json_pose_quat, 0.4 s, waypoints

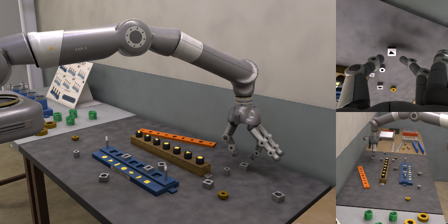R 744 -356 920, 1 -7 -100, 19 -98 7, 42, tips 0 -34 176, 30 119 162, 0 31 178, -30 125 157. Camera -182 -915 1382, 67 69 -29, 71 -70 0
{"arm": {"position": [0.744, -0.356, 0.920], "rotation": [0.037, 0.995, 0.094, 0.003], "gripper": 0.042, "thumb": [0.000, -0.034, 0.176], "index": [0.030, 0.119, 0.162], "middle": [0.000, 0.031, 0.178], "ring": [-0.030, 0.125, 0.157]}}

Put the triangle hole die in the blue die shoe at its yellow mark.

{"arm": {"position": [0.749, -0.358, 0.888], "rotation": [0.040, 0.994, 0.101, 0.002], "gripper": 0.041, "index": [0.030, 0.124, 0.157], "ring": [-0.030, 0.124, 0.157]}}
